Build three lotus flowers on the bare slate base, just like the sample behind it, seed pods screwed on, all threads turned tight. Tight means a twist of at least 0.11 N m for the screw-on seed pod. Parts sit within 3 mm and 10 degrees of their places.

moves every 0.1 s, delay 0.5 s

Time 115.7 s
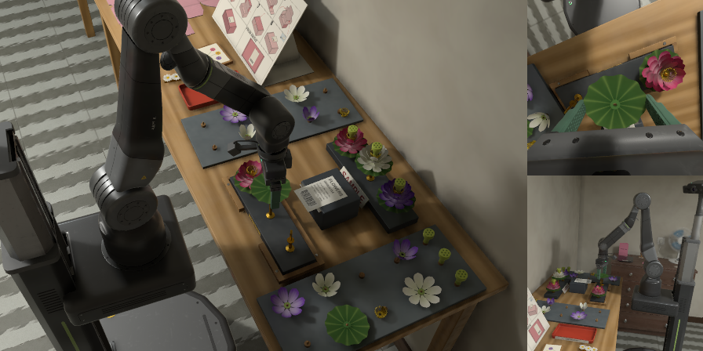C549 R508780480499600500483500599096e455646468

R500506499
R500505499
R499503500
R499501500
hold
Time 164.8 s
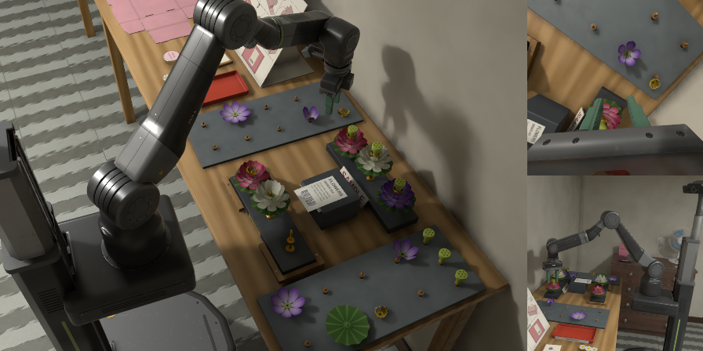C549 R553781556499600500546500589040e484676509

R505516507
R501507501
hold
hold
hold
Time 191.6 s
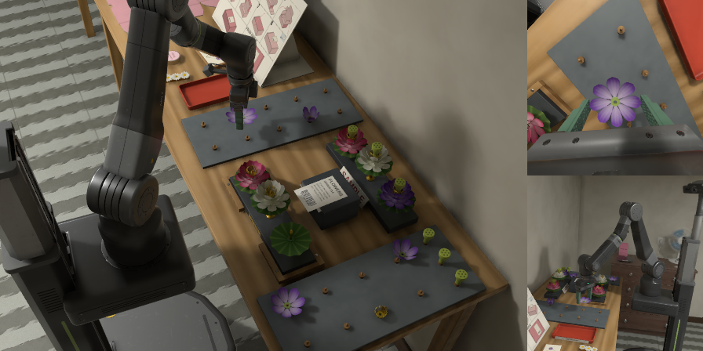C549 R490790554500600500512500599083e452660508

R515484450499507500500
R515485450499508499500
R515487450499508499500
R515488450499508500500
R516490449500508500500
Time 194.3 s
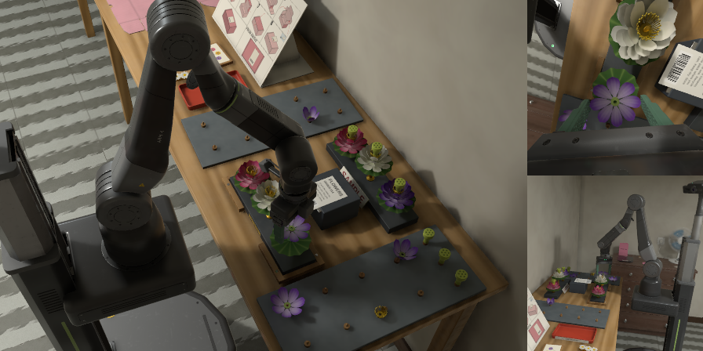C549 R521783454500600500564500577083e467649460

R500506500
R499504500
R499502500
R499501500
hold
hold
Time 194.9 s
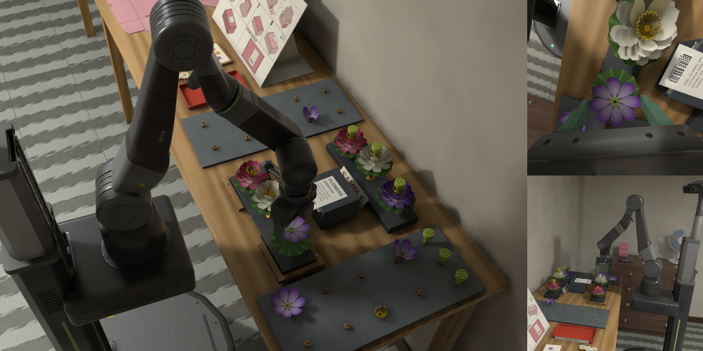C549 R521785454500600500564500577083e468650460

R499504500
R499510500
R499514500
R499514500
R500511500
R500507500500500500517
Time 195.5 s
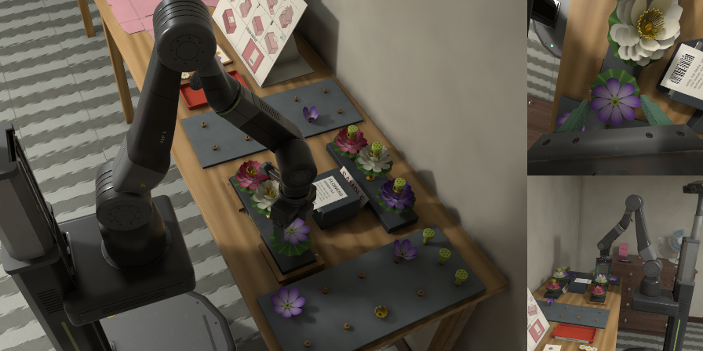C549 R521786454500600500564500577083e469650461

R499503500
hold
hold
hold
hold
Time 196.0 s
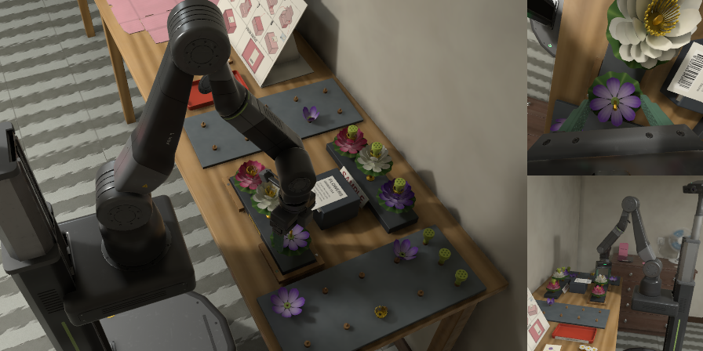C549 R521793454500600500564500577083e476653462

hold
hold
R499491500
R499483500
R499479498
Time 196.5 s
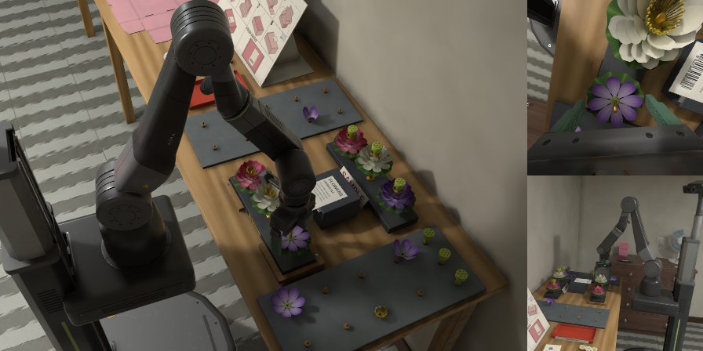C549 R521794454500600500564500577100e477654462

R499479494500501500489
R497484481
R496492467500502500500
R495499457500503500500
R494503452499503500500
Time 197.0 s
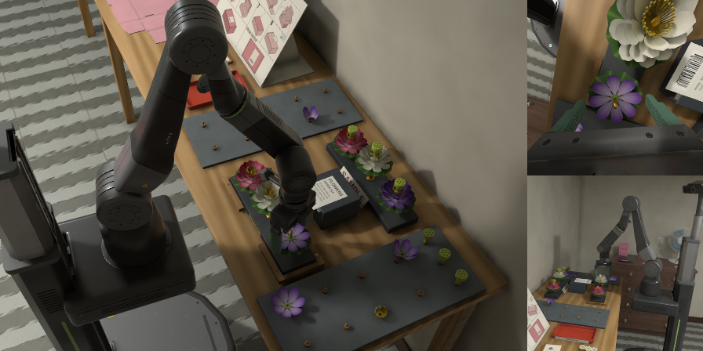C549 R521790454500600500564500577100e473652461

R494509451499503500500
R495514454
R496519462499502500500
R496522471499503500500
R497520483
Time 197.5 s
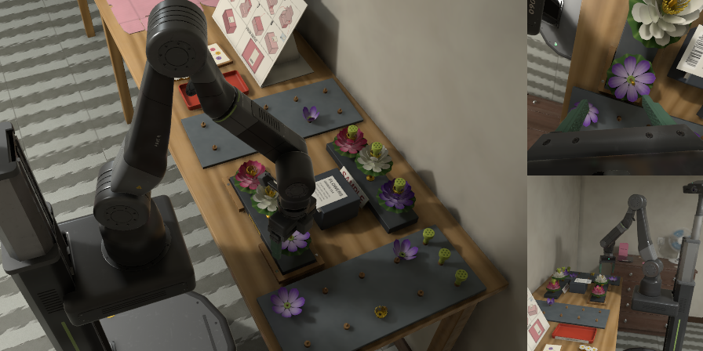C549 R519783441500600501566499575089e467649454

R499515493
R499508499
R499502500
hold
hold
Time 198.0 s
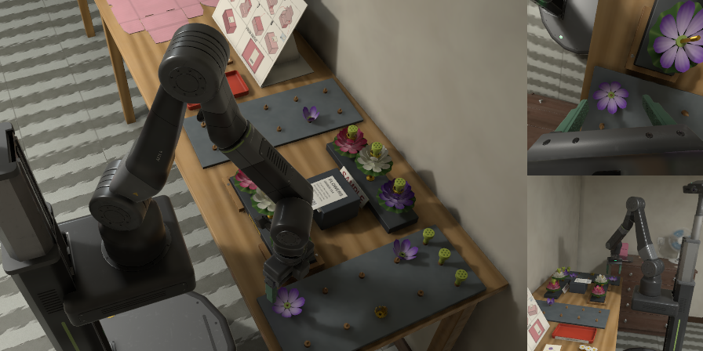C549 R517792419500600501570500571089e476654443

R499505501
R499511501
R500514501
R500514501
R499512501
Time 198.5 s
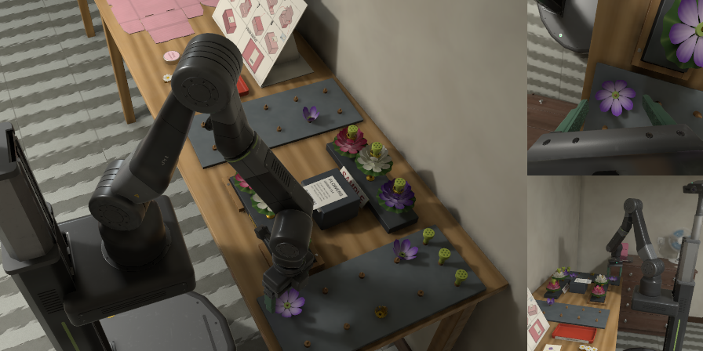C549 R517796417500600500570500571089e480656441

R499508500
hold
hold
R499500501
R499500501
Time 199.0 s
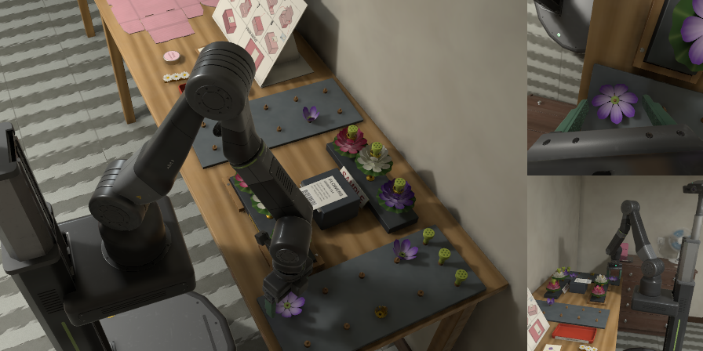C549 R517803417500600500570500571089e486659440

hold
hold
R499499500500500499482
hold
R499499500500500500500
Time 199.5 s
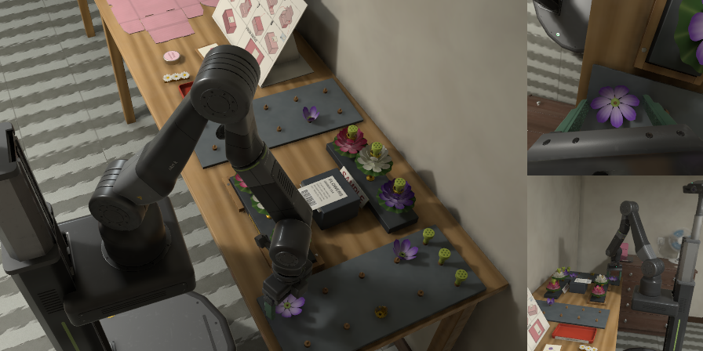C549 R517804417500600500570500571089e488661440

hold
hold
R499500501
hold
hold
hold
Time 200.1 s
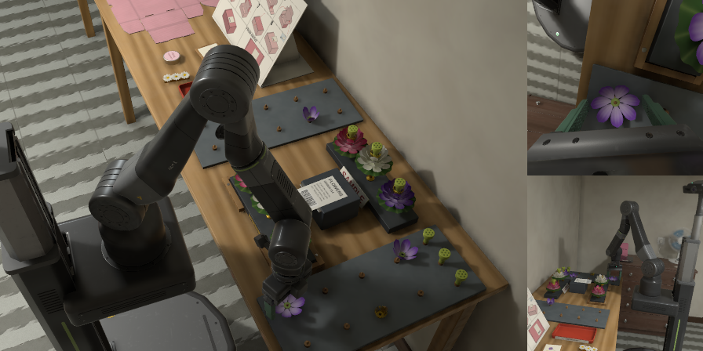C549 R517804417500600500570500571078e487661440

hold
hold
hold
hold
R500500500500500500497
R500500500500500500496
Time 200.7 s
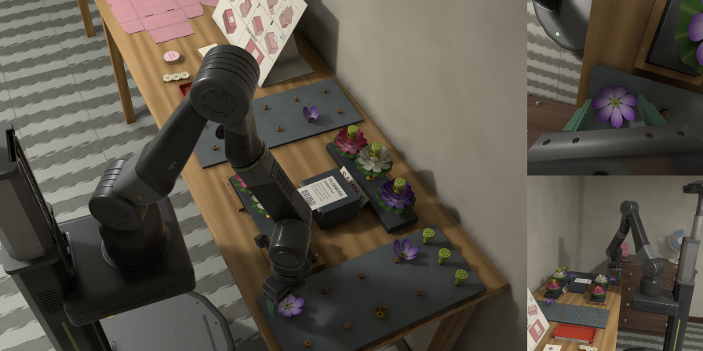C549 R517804417500600500570500571072e487661440

R500500501500500500509
hold
hold
hold
hold
R499499500
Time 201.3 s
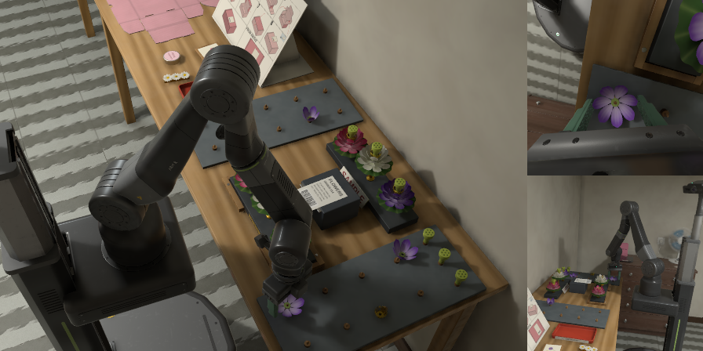C549 R517804417500600500570500571072e488661440

hold
R499500501
hold
hold
R500498500
R500491501
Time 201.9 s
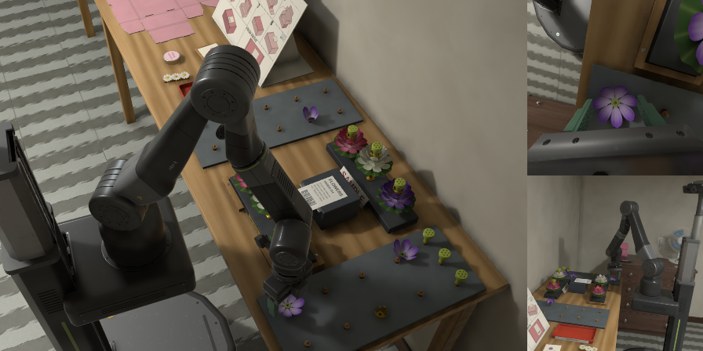C549 R517804417500600500570500571071e488661440

R499482503500499500500
R499474514500493500500
R501468526500487500500
R502468536500484500500
R501470542500483500500
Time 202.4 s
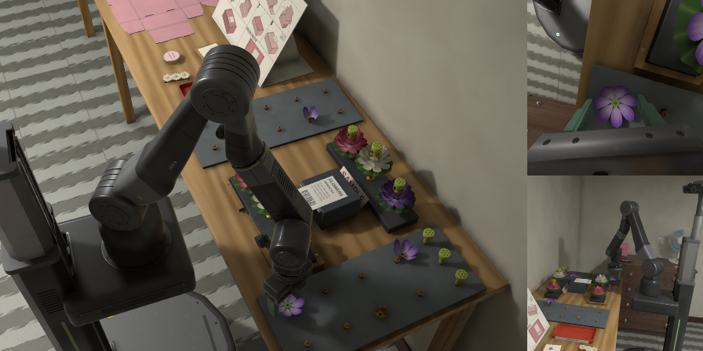C549 R517804417500600500570500571071e487661440

R501474546500482500500
R502477547500482500500
R503483545501484500500
R502490539501486500500
R501500527500491500500
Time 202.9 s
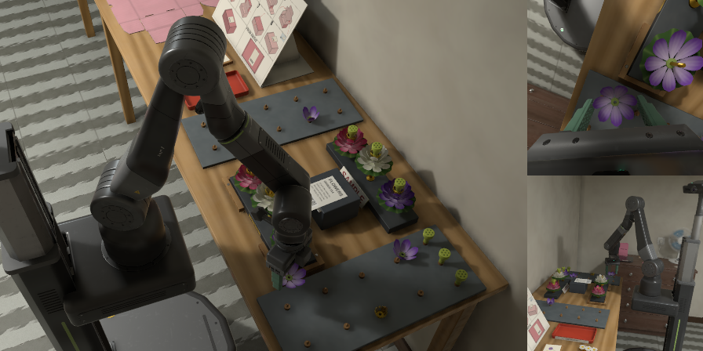C549 R518788429500600500555500584071e474652448

R501506515500496500500
R500506506
hold
R499500500501500500500
hold
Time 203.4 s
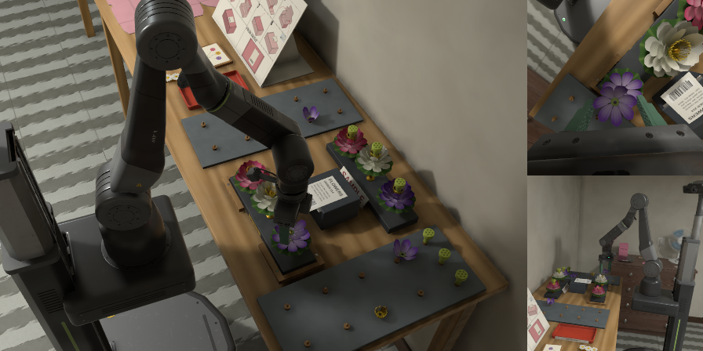C549 R519779452500600499528501596071e462648458

hold
R500502500
R501504501
R500505501
R499505500
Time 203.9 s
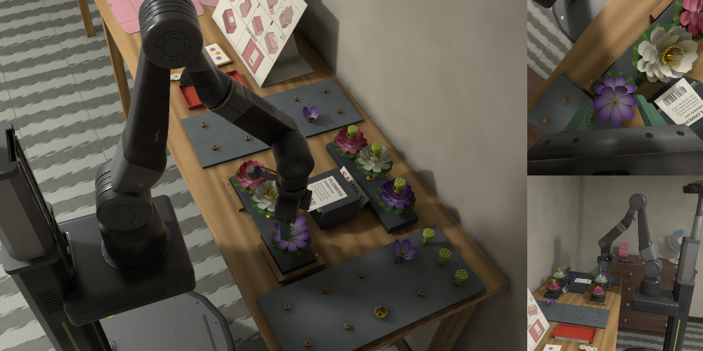C549 R519781455500600500526500597071e464648460

hold
hold
hold
R500507500
R500514500
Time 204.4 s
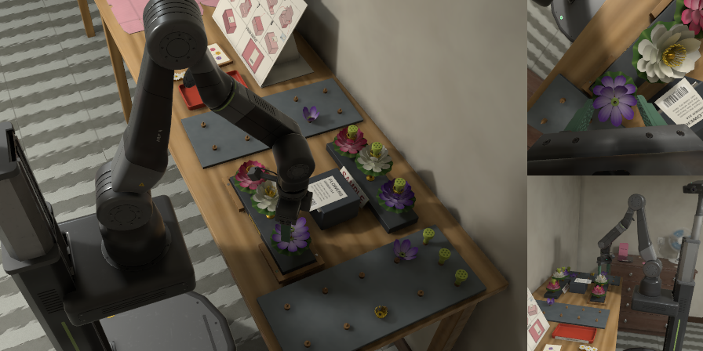C549 R519783455500600500526500597071e466649460

R500515500
R499512500500500500515
R499506500
hold
hold
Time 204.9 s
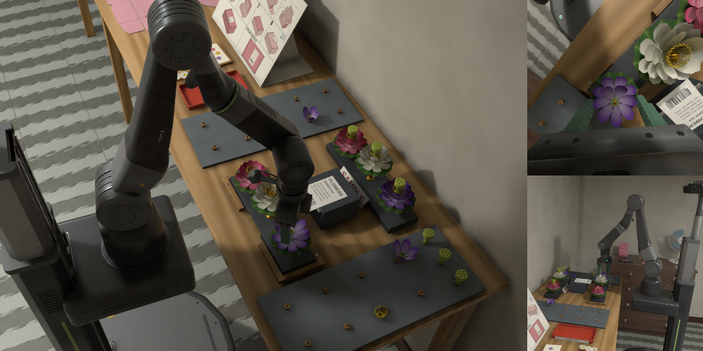C549 R519786455500600500526500597071e468650461

hold
hold
hold
R499490500
R500478500
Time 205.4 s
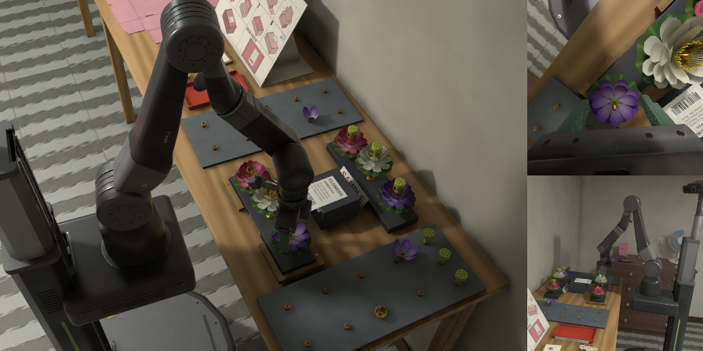C549 R519790455500600500526500597086e472652462

R502464500
R506454500499501501491
R515451499498501502500
R525454499498501502500
R536462499498502502500
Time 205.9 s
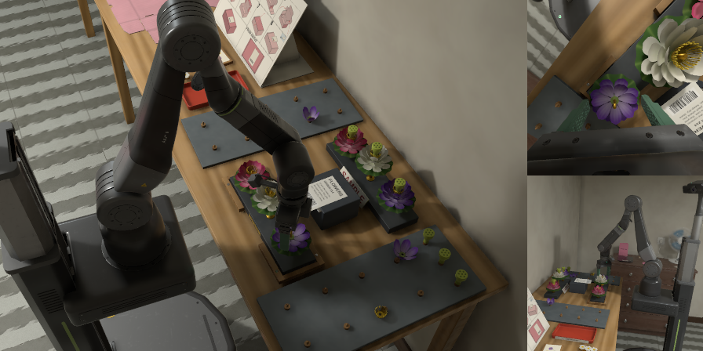C549 R519787455500600500526500597086e471651461

R544471499498502502500
R550484499498502502500
R553494499497502502500
R554503499497502502500
R553510499498501501500
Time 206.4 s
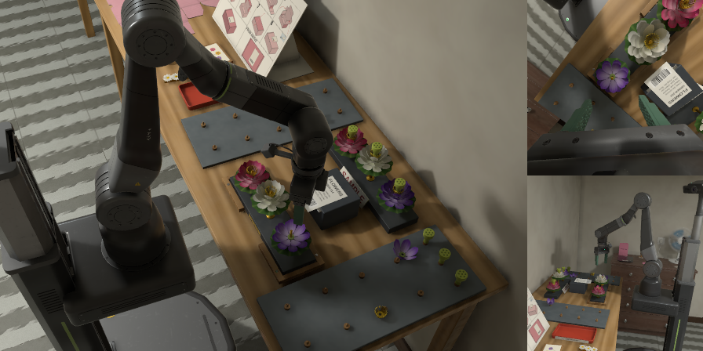C549 R528763455498600498528503596077e457646458

R551518499498501501500
R548523499498502501500
R544529499498502501500
R541533499498502501500
R536539499498502501500
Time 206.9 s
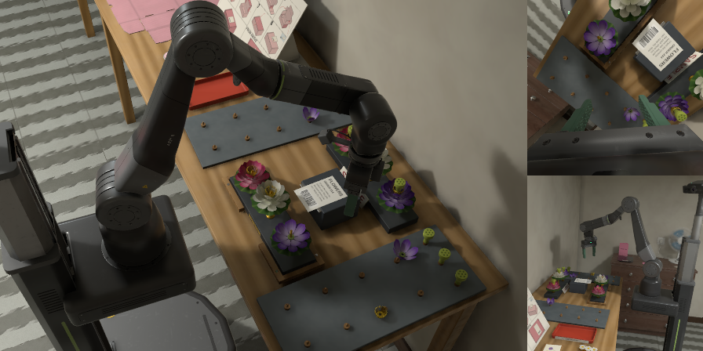C549 R556758455493600493531508595077e476654461

R530543499498501501500
R521543500498501501500
R513540500498501500500
R506530500
R502519500
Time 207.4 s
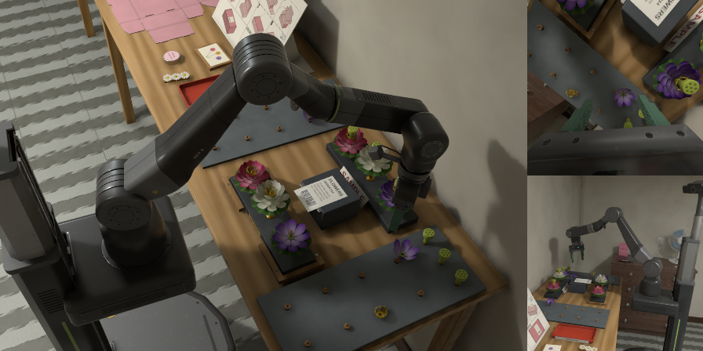C549 R582773454490599490534513593077e502672464

R500509500500501500500
hold
hold
hold
hold
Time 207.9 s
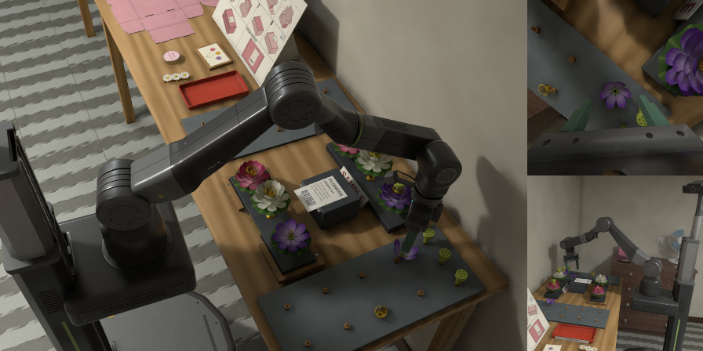C549 R591794454488598487535516592077e517690466

R499504498501500501500
R499510496502501503500
R499514496502502503500
R498514498502501502500
R497511499
R497508499
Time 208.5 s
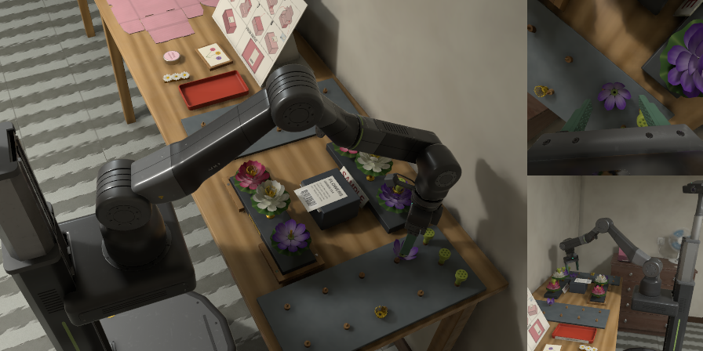C549 R591796454487598487536516592077e518692466

R497504500
hold
hold
hold
R499500500500501500483
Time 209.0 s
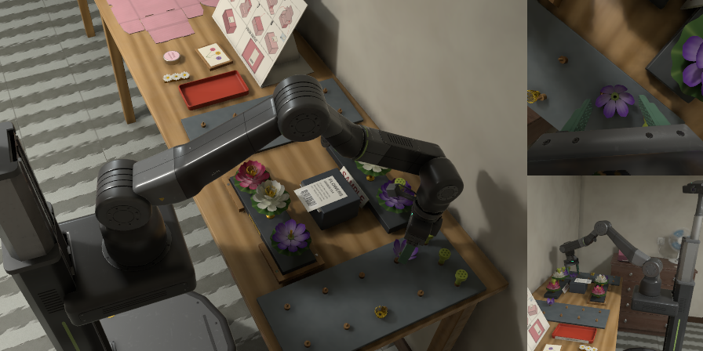C549 R591803452483598491537515592077e521697464

hold
R499499500500500500500
hold
hold
hold
hold
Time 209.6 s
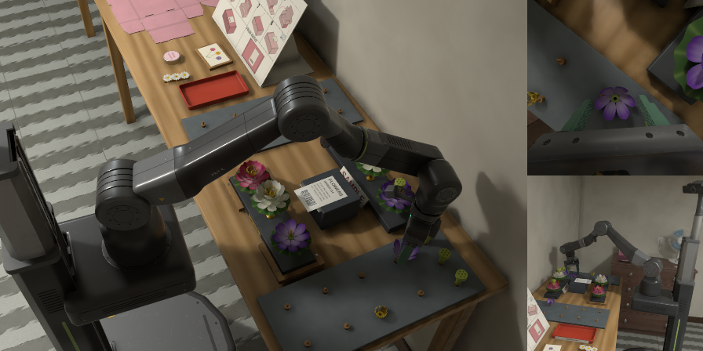C549 R590804452483598491537515592077e521697464

hold
hold
hold
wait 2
R499499501500500500497
R499499501500500500496
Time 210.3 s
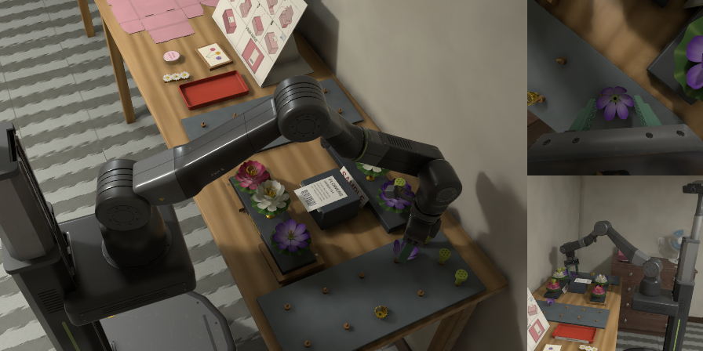C549 R590804452483598491537515592061e521697464

R499499500500500500509
hold
hold
hold
hold
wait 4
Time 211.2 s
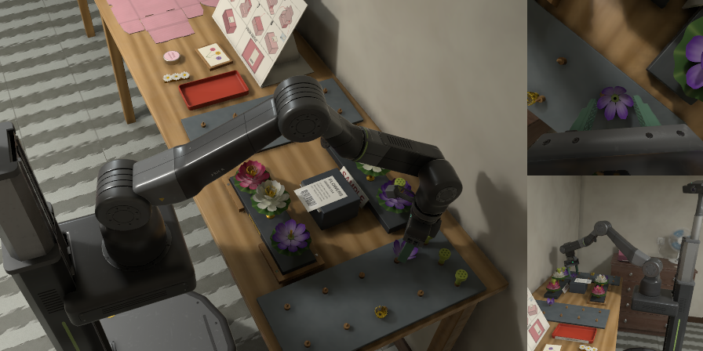C549 R590804452483598491537515592060e522697464

hold
R500496501
R500492501
R500491501
R500492501
R500495501
hold
R499499500
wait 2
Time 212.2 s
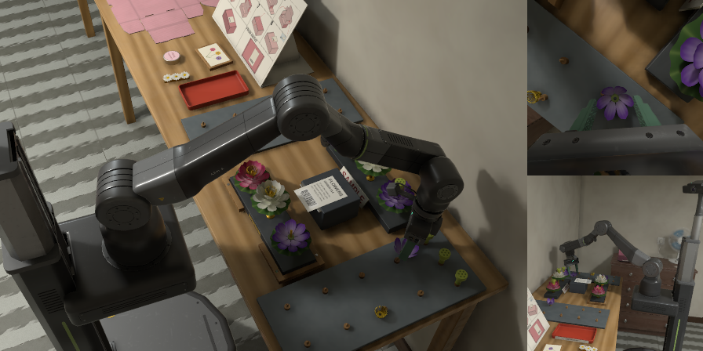C549 R590801452483598491537515592060e521696464

hold
R499491500
R496483500
R485478501501500499500
R473478501501499498500
R463477502501499497500
R456479502502499497500
R452482502502499497500
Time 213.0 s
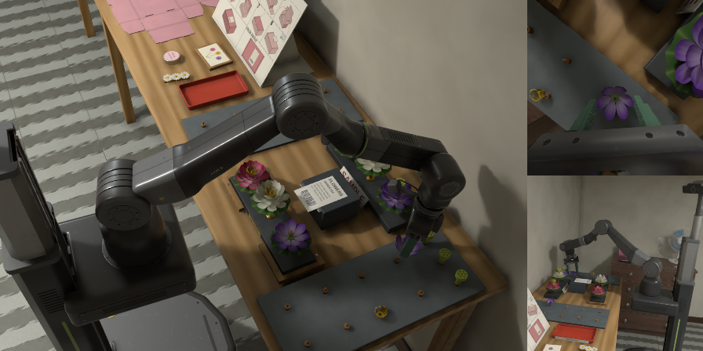C549 R591798452483598491537515592060e520695464

R452484502502500497500
R452485502502500497500
R451486501502499497500
R450487502502499497500
R450488502502499497500
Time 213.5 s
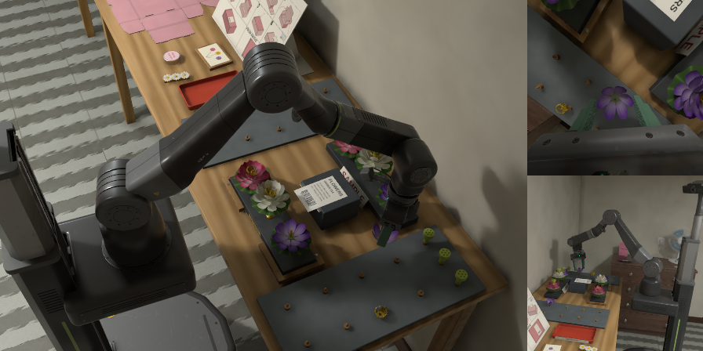C549 R573787453488599493536511593060e507677463

R450490502502499497500
R451493502502499497500
R456496501501499497500
R462499501501499498500
R474504501
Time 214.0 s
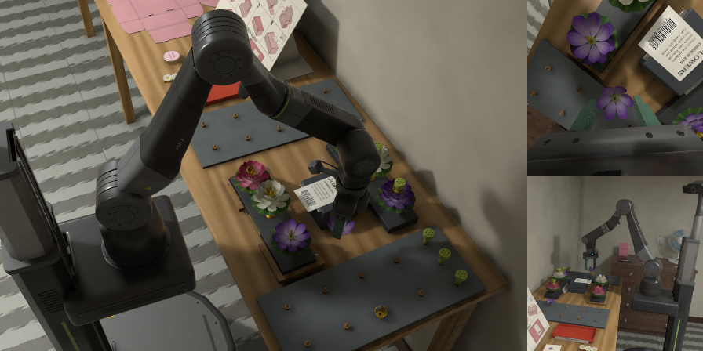C549 R546779454495600497536505593060e485658461

R485507501
R493505500
hold
hold
hold
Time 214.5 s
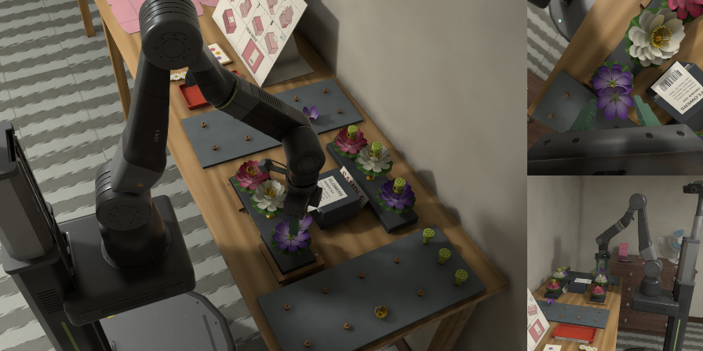C549 R523777454500600500534500594060e464648459

R500503500
R500506500
R500506500
R500505500
R500503500500500499500
hold
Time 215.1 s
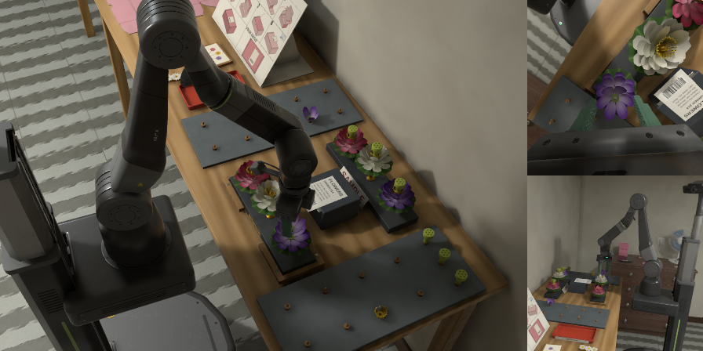C549 R520779454500600500534500594060e463648460

hold
R499506500
R499511500
R499511500
R499509500500500500514
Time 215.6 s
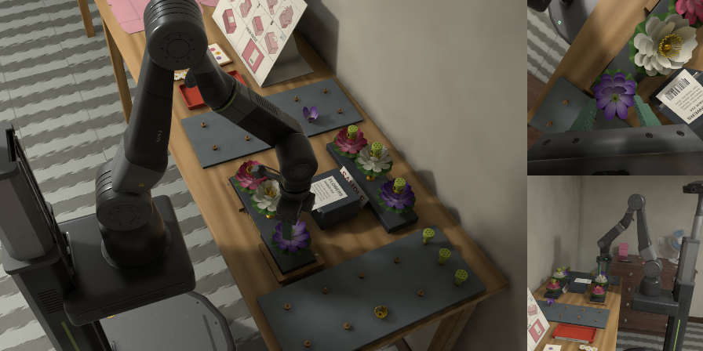C549 R521782454500600500534500594060e466649460

hold
hold
hold
R499500500
hold
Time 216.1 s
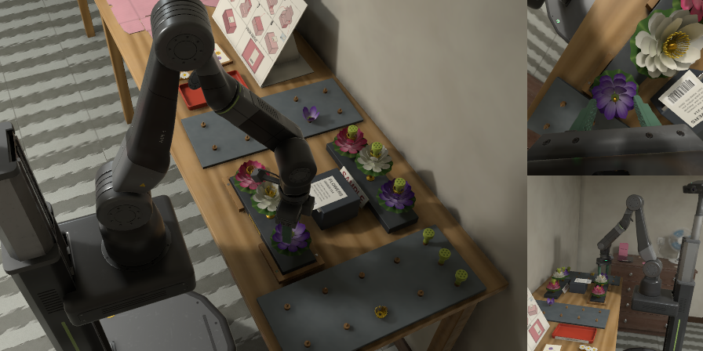C549 R520786454500600500534500594060e469650461

hold
hold
R499490500
R500481503
R502474514
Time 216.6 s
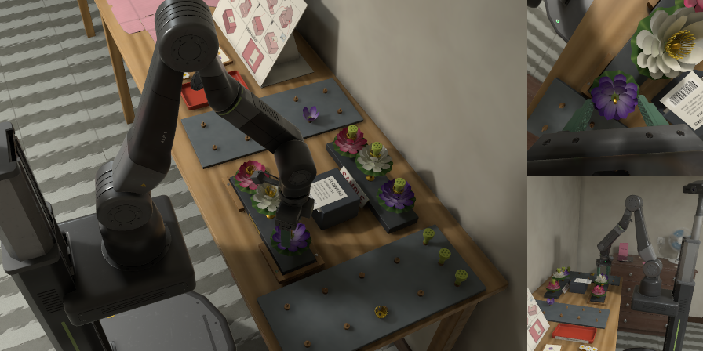C549 R520787454500600500534500594074e470651461

R504471527500499500488
R506476539500498500500
R507486547500498500500
R508494550501498500500
R509498551501498500500
R509501551501498500500
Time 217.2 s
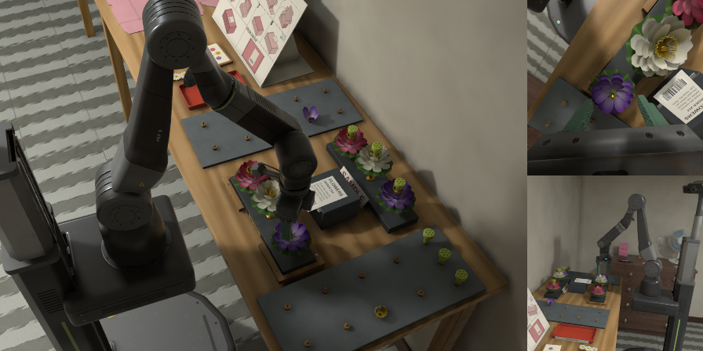C549 R521780457500600500534500594074e464648461

R508503551
R508504550501498500500
R508506550
R508508550501498500500
R508508550
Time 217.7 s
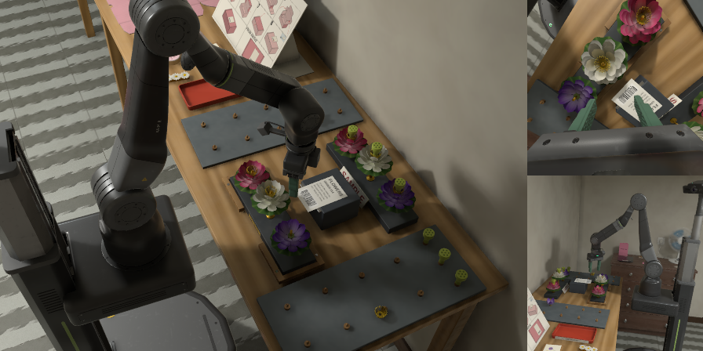C549 R525773482500600499531500595062e461648469

R508509549500498500500
R508510549
R508511549501498500500
R508511548
R508512547501498500500
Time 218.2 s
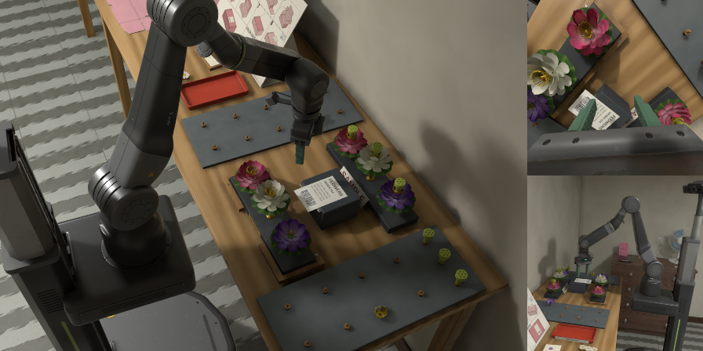C549 R530776510500600500527500596062e467654483

R508513548
R508515548501498499500
R507516546
R506516540500499500500
R506515533500498500500
